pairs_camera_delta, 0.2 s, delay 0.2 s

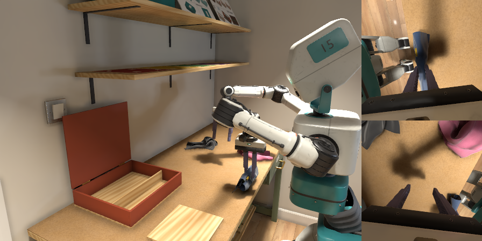R 224 96 1432, -11 99 3, 87 11 -49, 77. L 317 246 1194, 4 97 22, -87 -8 49, 22. Base. Camera 596, -1 -97 -25

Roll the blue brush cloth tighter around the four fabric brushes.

R: position x=+0 y=+0 z=+0 | L: position x=-15 y=+15 z=+11 rotation rx=-4.2 ry=+2.0 rz=-7.2 grip=-5 | base forward=+0 left=+0 turn_left=+0.0
